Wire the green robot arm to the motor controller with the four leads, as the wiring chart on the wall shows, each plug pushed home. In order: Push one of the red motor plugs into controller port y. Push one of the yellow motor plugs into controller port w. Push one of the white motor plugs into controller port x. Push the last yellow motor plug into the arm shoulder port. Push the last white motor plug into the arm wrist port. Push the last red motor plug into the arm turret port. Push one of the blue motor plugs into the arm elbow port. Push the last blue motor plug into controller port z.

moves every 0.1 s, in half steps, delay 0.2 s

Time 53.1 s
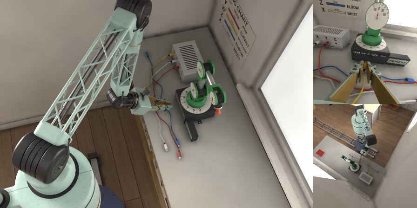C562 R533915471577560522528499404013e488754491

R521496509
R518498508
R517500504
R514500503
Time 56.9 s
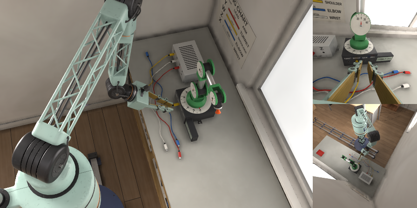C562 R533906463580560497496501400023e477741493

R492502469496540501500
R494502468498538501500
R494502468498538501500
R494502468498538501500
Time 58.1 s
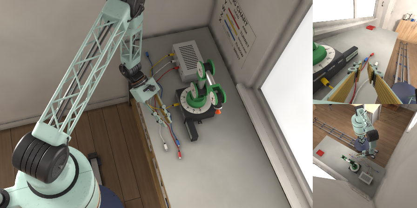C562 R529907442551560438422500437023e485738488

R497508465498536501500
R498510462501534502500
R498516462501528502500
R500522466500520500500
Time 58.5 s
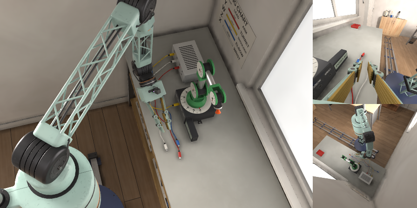C562 R529908434532560427408500460023e496740483

R501526476500512500500
R501522487
R500514494500502500500
hold
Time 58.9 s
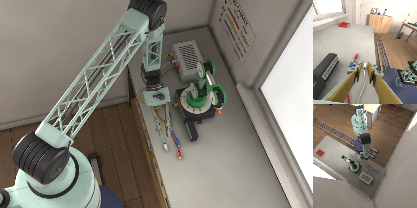C562 R529913427522560423404500473023e502746480

hold
hold
hold
R504508488
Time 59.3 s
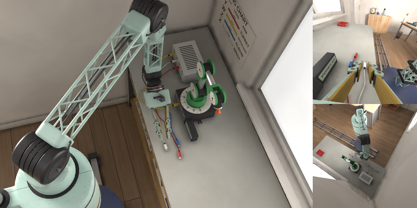C562 R529914427522560423404500473023e503746480

R504518477
R505524474
R505522481
R503522486
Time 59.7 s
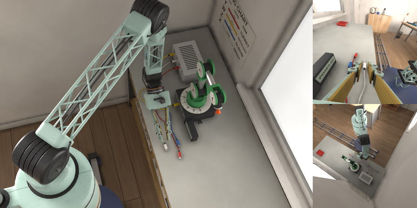C562 R529917424521560423404500473023e505749479

R503520490
R502516493
R500510496
R501506497
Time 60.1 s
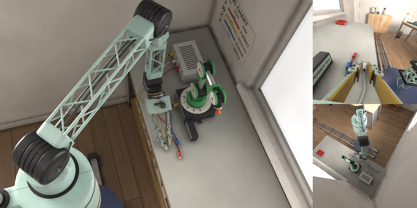C562 R530921421521560423404500473023e507753479

hold
R500500500
R498498501500500500477
hold
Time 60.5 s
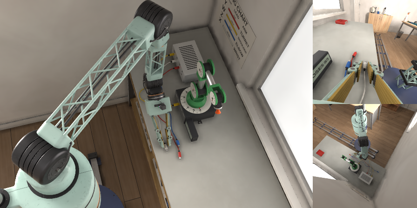C562 R530923420522560423404500473023e507754479

R500500500
hold
hold
hold
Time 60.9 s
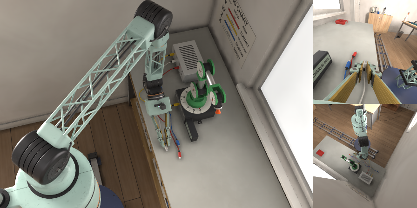C562 R530922420522560423404500473013e507754479

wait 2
R501480504
R502462510500496500500
R501454513501484502500
R499458515500472500500
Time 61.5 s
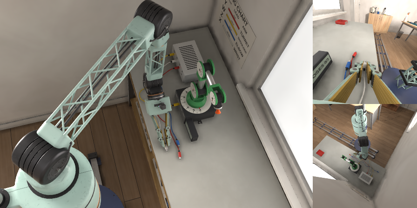C562 R530920421522560423404500472013e506749479

R499466515497466499500
R500474517497464499500
R501480519497462499500
R500482522499462498500
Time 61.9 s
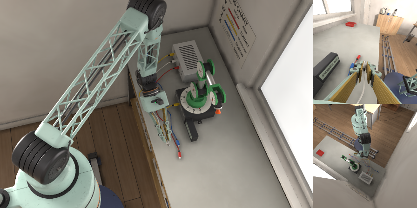C562 R530911424540561431414499450013e497741483

R501486525499462498500
R501490525499464498500
R503494525499464498500
R503496525500462500500
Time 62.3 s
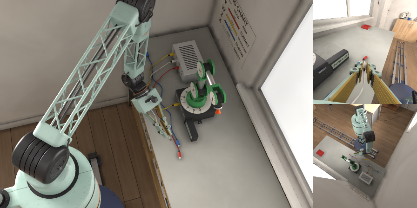C562 R531908429556560443429499430013e488739487

R501498525500462500500
R501500525501462497500
R503500525501462497500
R504500526500462500500
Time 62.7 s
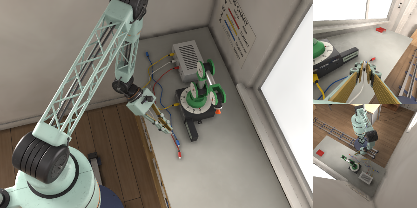C562 R531907434569560461451499413013e483741490

R503500525500462500500
R505502524502462499500
R505502524502462499500
R506502526502460499500
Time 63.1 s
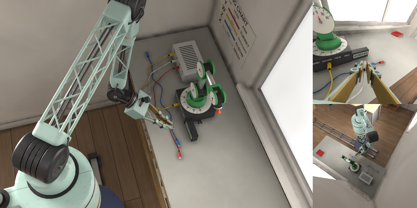C562 R532907440577561482478499402013e484745491

R506504526502460499500
R509506524501462497500
R509512522502464499500
R511518522504468499500
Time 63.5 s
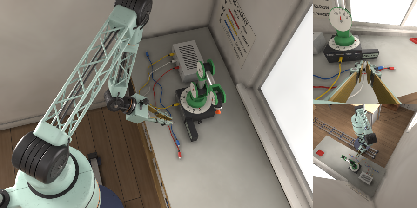C562 R533908446579561504506499400013e492751488

R514528514504476499500
R521532509504484499500
R526524505
R525510503
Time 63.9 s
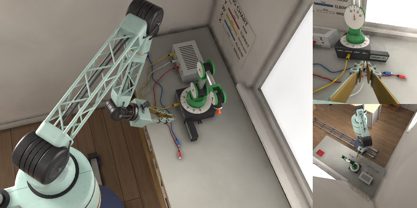C562 R535912450577560520525499403013e503760483

R518502502
hold
R503500501
hold
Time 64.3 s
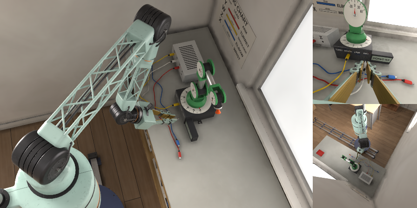C562 R539915451577560522528500404013e508761480

hold
hold
R507496502500498500500
R517494504500496500500
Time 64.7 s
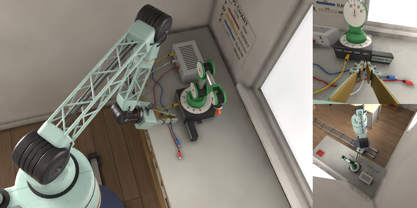C562 R539915451577560522528500404013e508761480

R520496507500496500500
R518500508
R515500505
R514500503
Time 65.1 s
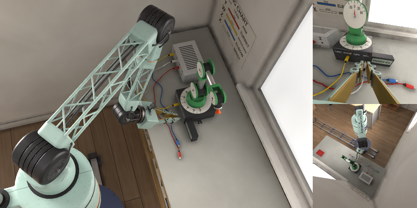C562 R542914453576560524530500404013e511759477

R512500504
R512500504
R514500503
R517500504
